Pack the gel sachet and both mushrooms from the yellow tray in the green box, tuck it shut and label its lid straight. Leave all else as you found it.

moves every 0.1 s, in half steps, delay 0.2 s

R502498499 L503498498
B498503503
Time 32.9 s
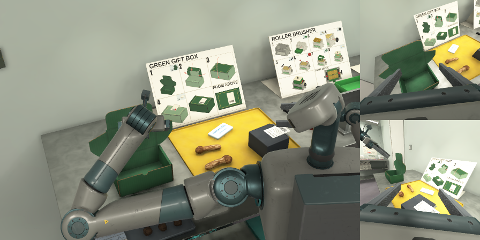C534 R580733599406517531532507594128e679792549 L457716561494564576600503505128e416731467

B492512510
R499498496 B483523520
B474534529
B468542536
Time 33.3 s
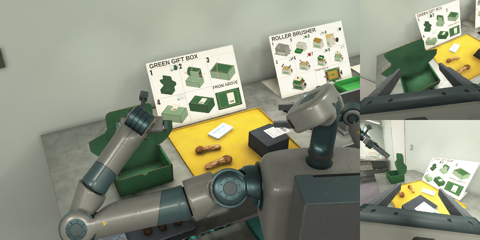C534 R573733597405517528529507595128e672792549 L451716555491565576600504508128e412731459

B464548541
L499498498 B463549543
B464548543
B467544539
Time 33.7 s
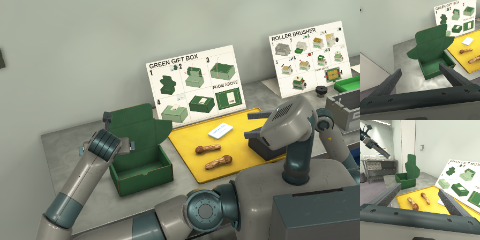C534 R537733578403517517518507598128e643792543 L421716522483564575598503520128e395731424

B472537533
B479528525
B487517516
hold
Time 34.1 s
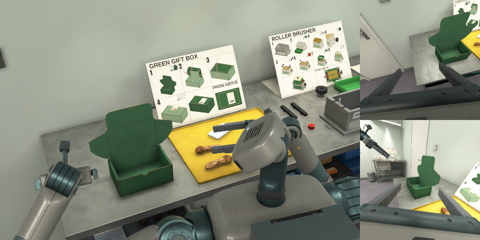C534 R510732560402517507509507599128e619792536 L400716493476564573596503529128e384731393

hold
hold
hold
hold
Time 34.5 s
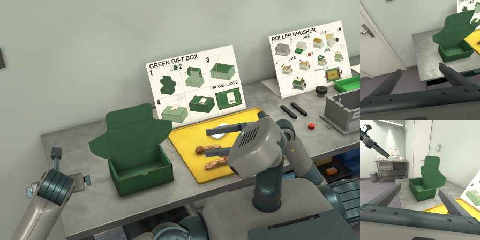C534 R509733560402517506508507599128e617792535 L400716492475564572595504530128e383730390

hold
hold
hold
hold
